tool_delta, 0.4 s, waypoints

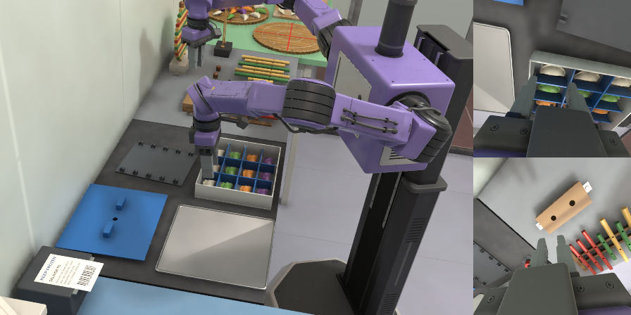R -61 764 1582, 0 100 0, 61 0 79, 18. L 6 850 1157, 12 99 -2, 16 0 99, 49. Base. Camera 926, 5 57 82, 100 -9 0

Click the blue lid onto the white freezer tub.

R500499500 L499525500499499500487 B501500500
